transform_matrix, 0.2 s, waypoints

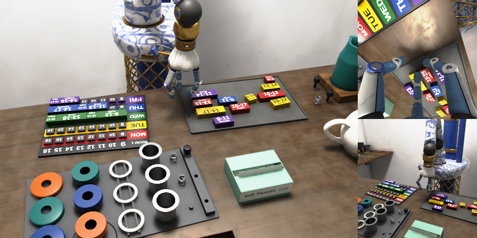R 428 156 76, 6 -5 -100, -70 71 -8, 38, tips 0 -36 147, 20 11 147, -19 11 147. Base. Camera 1272 171 706, -75 -2 -66, -4 100 1
matrix: -0.717 -0.695 0.057 0.428 -0.697 0.715 -0.052 0.156 -0.005 -0.077 -0.997 0.076; gripper: 0.038; thumb: 0.000 -0.036 0.147; index: 0.020 0.011 0.147; middle: -0.019 0.011 0.147
base: 0.000 0.000 0.000

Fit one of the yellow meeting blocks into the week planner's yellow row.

matrix: -0.417 -0.906 0.068 0.408 -0.909 0.416 -0.024 0.221 -0.006 -0.071 -0.997 0.076; thumb: 0.000 -0.036 0.146; middle: -0.020 0.011 0.147
